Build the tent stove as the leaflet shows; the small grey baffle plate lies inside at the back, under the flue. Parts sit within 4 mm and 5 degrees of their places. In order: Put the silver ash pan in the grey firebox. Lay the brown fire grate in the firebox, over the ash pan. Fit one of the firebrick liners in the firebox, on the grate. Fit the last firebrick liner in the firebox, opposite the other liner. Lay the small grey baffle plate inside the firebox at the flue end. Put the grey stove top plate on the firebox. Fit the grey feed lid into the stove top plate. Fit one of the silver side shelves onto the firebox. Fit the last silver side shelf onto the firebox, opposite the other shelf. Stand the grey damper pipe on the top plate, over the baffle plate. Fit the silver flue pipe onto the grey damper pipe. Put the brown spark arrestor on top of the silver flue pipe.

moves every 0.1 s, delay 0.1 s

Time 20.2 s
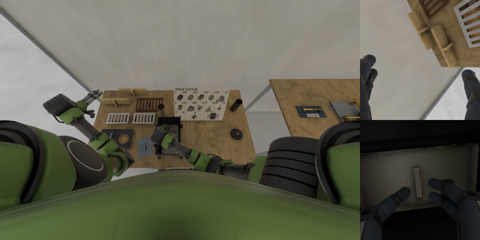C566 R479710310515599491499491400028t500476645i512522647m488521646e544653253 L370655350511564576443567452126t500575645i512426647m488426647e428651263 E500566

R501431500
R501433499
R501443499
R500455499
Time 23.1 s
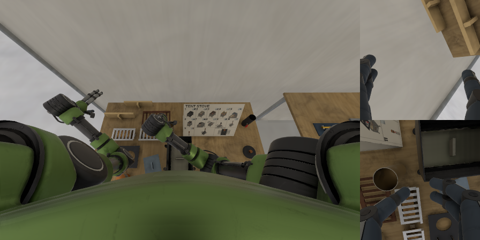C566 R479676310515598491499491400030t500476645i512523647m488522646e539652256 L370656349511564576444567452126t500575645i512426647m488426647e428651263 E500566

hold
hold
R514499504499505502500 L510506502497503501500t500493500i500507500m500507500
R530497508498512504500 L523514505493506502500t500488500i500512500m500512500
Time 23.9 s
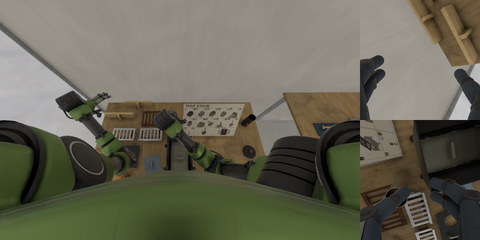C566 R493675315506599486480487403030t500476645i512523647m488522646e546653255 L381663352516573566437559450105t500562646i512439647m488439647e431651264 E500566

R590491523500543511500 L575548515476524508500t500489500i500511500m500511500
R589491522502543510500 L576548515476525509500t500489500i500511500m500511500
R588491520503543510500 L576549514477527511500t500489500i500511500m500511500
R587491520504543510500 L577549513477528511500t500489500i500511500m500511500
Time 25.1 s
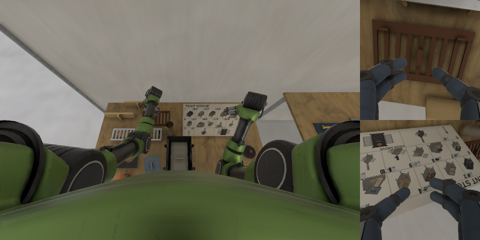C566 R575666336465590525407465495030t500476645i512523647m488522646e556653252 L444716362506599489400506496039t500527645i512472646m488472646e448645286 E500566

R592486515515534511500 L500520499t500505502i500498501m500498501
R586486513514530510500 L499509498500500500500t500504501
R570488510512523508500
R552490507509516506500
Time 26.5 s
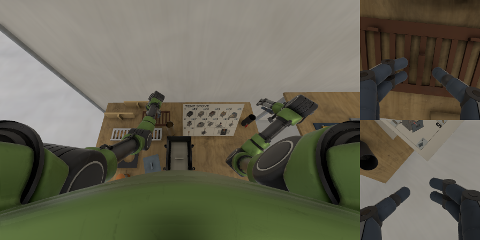C566 R624658345475571566427442536030t500476645i512523647m488522646e570651263 L446728362505599488400505498038t500528645i512473646m488473646e449644289 E500566

hold
L499499500
R499499499
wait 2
L499507499t500496500i500505500m500505500
L499514499
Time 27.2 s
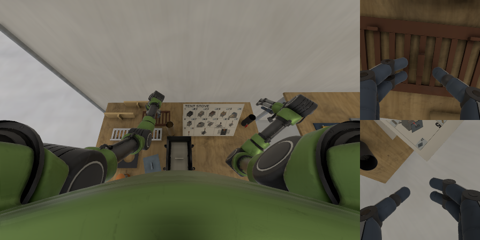C566 R623658345475571566427442536030t500476645i512523647m488522646e570651263 L446728363505599488400505498038t500528645i512473646m488473646e449644289 E500566

L500520499t500496500
R499499499 L500519498t500499500i500501500m500501500
L500514498t500492498i500506499m500506499
L500507499501500499500t500498500i500502500m500502500
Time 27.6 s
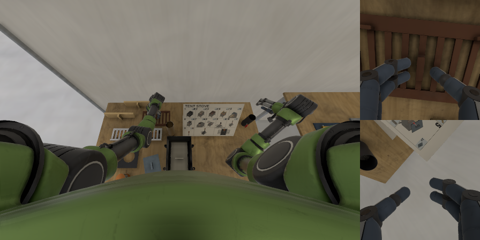C566 R623658345475571566427442536030t500476645i512523647m488522646e570651263 L446734362505599487400505498029t500524645i512478646m488478646e449642292 E500566

Lt500493498i500505499m500505499
Lt500502501i500499500m500499500
L499499499i500499501m500499501
Li500498501m500498501
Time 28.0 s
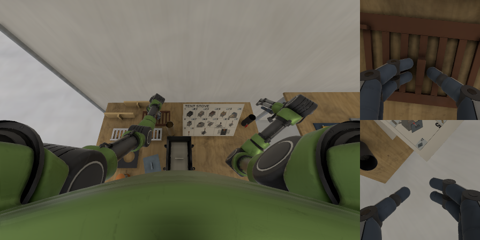C566 R623658345475571566427442536030t500476645i512523647m488522646e570651263 L446736362506599488400506498020t500519644i512481646m488481646e449642292 E500566

Lt500497501i500504501m500504501
Li500505500m500505500
Lt500495500i500506500m500506500
Lt500495500i500506500m500506500
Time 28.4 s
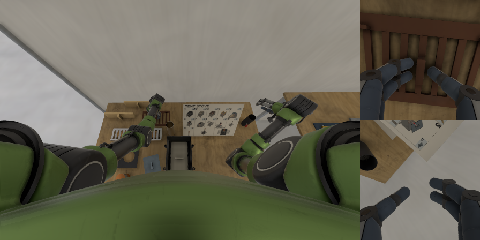C566 R623658345475571566427442536030t500476645i512523647m488522646e570651263 L446736362506599488400506498022t500520646i512481647m488481647e449642292 E500566

Lt500495500i500505500m500505500
Lt500495500i500506500m500506500
Lt500495500i500501500m500501500
Lt500489495i500509496m500509496
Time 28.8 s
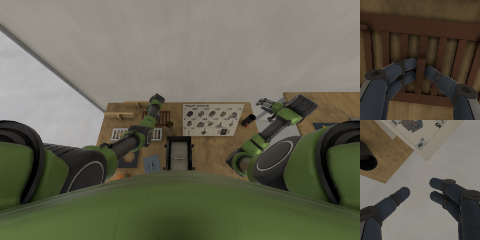C566 R623658345475571566427442536030t500476645i512523647m488522646e570651263 L446736362506599488400506498010t500514646i512487647m488487647e449642292 E500566

Lt500478488i500518491m500518491
Lt500471481i500525487m500525487
L500495499
L500488499t500472483
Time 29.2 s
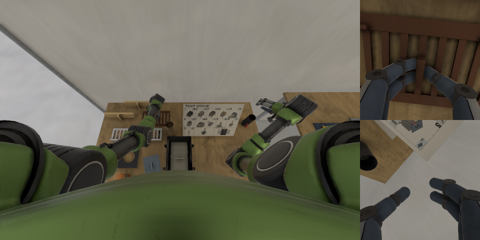C566 R623658345475571566427442536030t500476645i512523647m488522646e570651262 L446736362506599488400506498006t500511644i512489646m488489646e449642292 E500566

L500479499
L499471500i500525487
L499473499
L499478500
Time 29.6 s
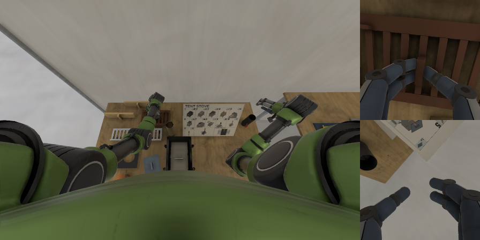C566 R623658345476571566427442536030t500476645i512523647m488522646e570651262 L446730362506599488400506498006t500511644i512489647m488489647e449643289 E500566

hold
L500492500
hold
hold
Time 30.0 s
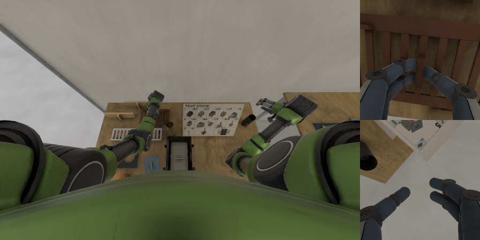C566 R623658345476571566427442536030t500476645i512523647m488522646e570651262 L446727362506599488400506498006t500511644i512489647m488489647e449644287 E500566

L503483501500498500500
L507468502499497499500
L513445505500497498500
L517429505500498497500
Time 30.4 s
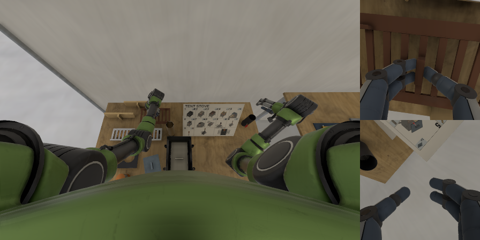C566 R623658345476571566427442536030t500476645i512523647m488522646e570651262 L447723362506599488400506496006t500511644i512489647m488489647e449644287 E500566

L519417503501501497500
L520413500501506497500
L520417494501516497500
L520426487501524498500
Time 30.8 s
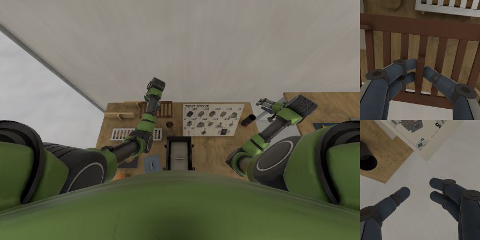C566 R623658345475571566427442536030t500476645i512523647m488522646e570651262 L453696364509599489400509498006t500511644i512489647m488489647e450645285 E500566

L519440475499531500500
L518453464499534502500
L522465453498535503500
L528473443498535502500
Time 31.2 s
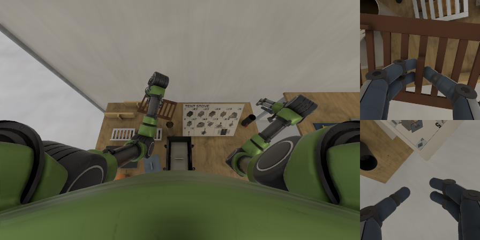C566 R623658345475571566427442536030t500476645i512523647m488522646e570651262 L460677356505599486406509533006t500511644i512489647m488489647e452647280 E500566

L537480435498535501500
L543484430499535500500
L545486428499535499500t500473484m500525487
L543487426499535499500
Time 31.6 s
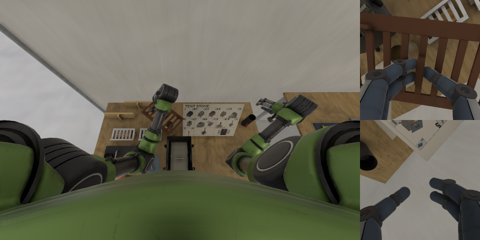C566 R623658345475571566427442536030t500476645i512523647m488522646e570651262 L472671335497599484426508567006t500511644i512489647m488489647e452651265 E500566

L540488426499535499500
L537489425499536499500
L534490424499536499500
L532492422499535499500
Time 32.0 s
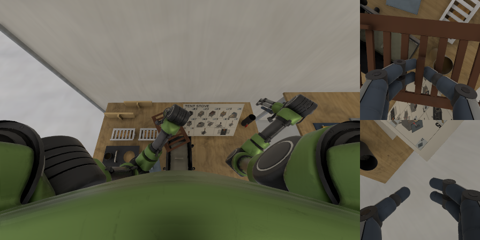C566 R623658345475571566427442536030t500476645i512523647m488522646e570651263 L485667310491599487460508591006t500511644i512489647m488489647e446653250 E500566

L530498419499532499500
L527506420500528498500
L521522433499518499500
L514536450499508499500
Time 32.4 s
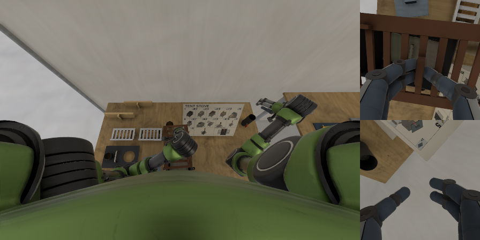C566 R623658345475571566427442536030t500476645i512523647m488522646e570651263 L495668285487599491495508600006t500511644i512489647m488489647e435653244 E500566

L507541472
L502535487
L500522496
hold
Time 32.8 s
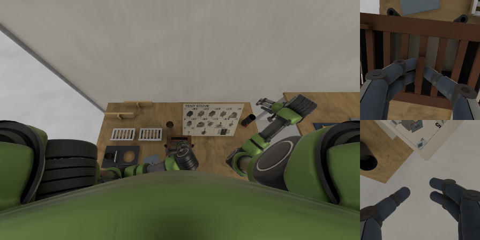C566 R623658345475571566427442536030t500476645i512523647m488522646e570651263 L498681275487599491499509600006t500511644i512489647m488489647e427652244 E500566

L500501499
hold
hold
hold
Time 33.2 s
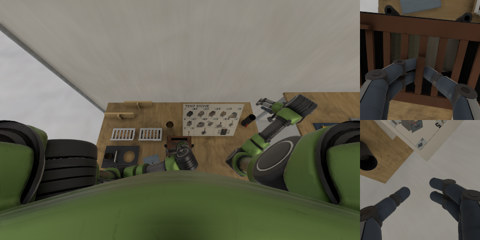C566 R623658345475571566427442536030t500476645i512523647m488522646e570651263 L498682275487599491498509600006t500511644i512489647m488489647e425652243 E500566

L499499499499500500500
L498503499498500499500
L498513499
L498524499
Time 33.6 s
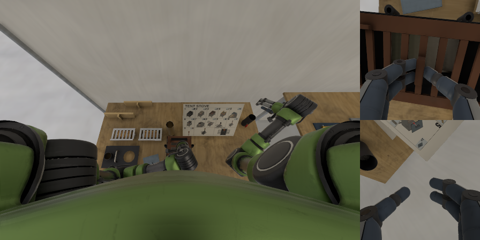C566 R623658345475571566427442536030t500476645i512523647m488522646e570651263 L498684275487599489499511599006t500511644i512489647m488489647e425652243 E500566

L499534499
L499540499
L499542499
L499543499
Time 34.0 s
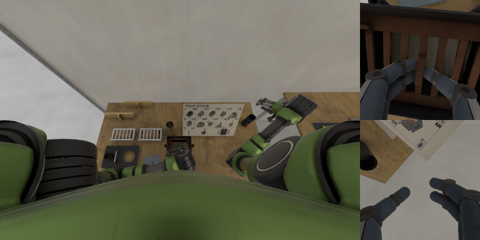C566 R623658345475571566427442536030t500476645i512523647m488522646e570651263 L497696275488599489499511599006t500511644i512489647m488489647e422651242 E500566

L499542499
L500539499
L500530499
L500520499
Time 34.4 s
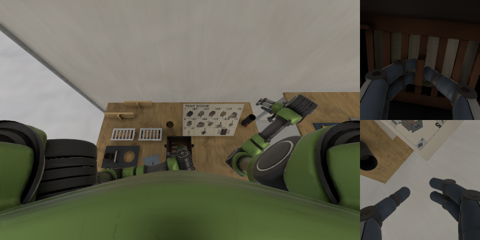C566 R623658345475571566427442536030t500476645i512523647m488522646e570651263 L497711275488599489498511599006t500511644i512489647m488489647e421651242 E500566

L499509499t500474485
hold
hold
hold
hold
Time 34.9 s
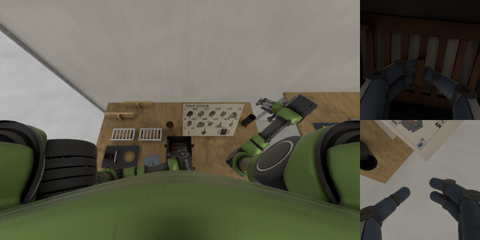C566 R623658345475571566427442536030t500476645i512523647m488522646e570651263 L497715275488599489499511599006t500511644i512489647m488489647e421651242 E500566

L499499499t500480490i500520491m500520491
L499497499t500493497i500507497m500507497
Lt500501500i500499500m500499500
L500495499t500502500i500498500m500498500
L500483500t500502500i500497500m500497500
L500468500t500503500i500496500m500496500
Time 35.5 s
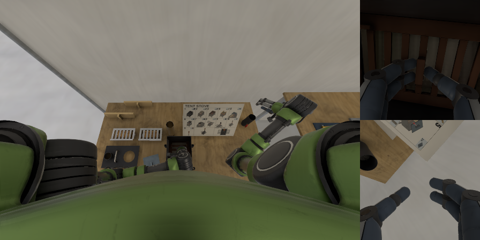C566 R623658345475571566427442536030t500476645i512523647m488522646e570651263 L497714275488599489498511599011t500514645i512487647m488487647e421651242 E500566

L499449500t500510500i500490500m500490500
L499437499t500508501
L499429499i500494500m500494500
L499428499t500502500
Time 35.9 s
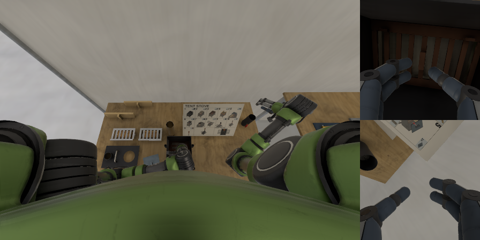C566 R623658346475571566427442536030t500476645i512523647m488522646e570651263 L497700275488599489499511599025t500522645i512479647m488479647e421651242 E500566

L499436499
L499449499
L499469498t500501500
hold
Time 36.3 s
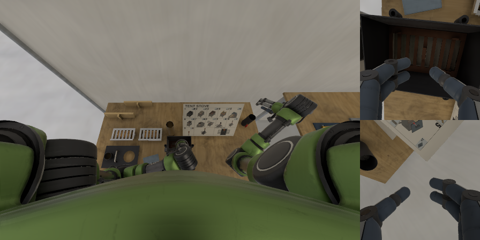C566 R623658346475571566427442536030t500476645i512523647m488522646e570651263 L497677275488599489499511599029t500524645i512477647m488477647e426652243 E500566

hold
hold
hold
B500503500
B500513500
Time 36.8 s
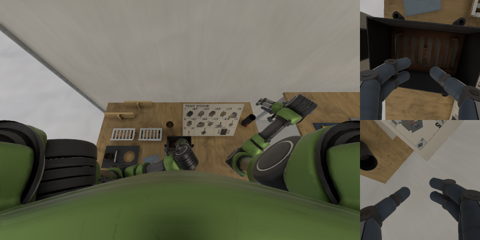C566 R623658346475571566427442536030t500476645i512523647m488522646e570651263 L497675275488599489499511599030t500524645i512477647m488477647e428652244 E500566

B500528500
B500543500
B500554500
B500561500
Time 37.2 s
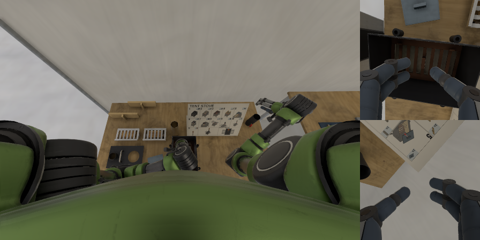C566 R622658346475571566427441536030t500476645i512523647m488522646e570651263 L495675275487599489498511599030t500524645i512477647m488477647e428652243 E500566

B500564499
B500563499
B500557499
B500548500
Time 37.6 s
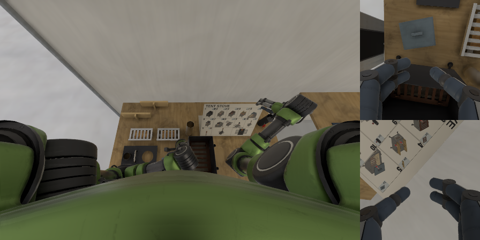C566 R624658345476571566427442536030t500476645i512523647m488522646e574651263 L498675275488599489499511599030t500524645i512477647m488477647e432652244 E500566

B500537500
B500523500
hold
hold
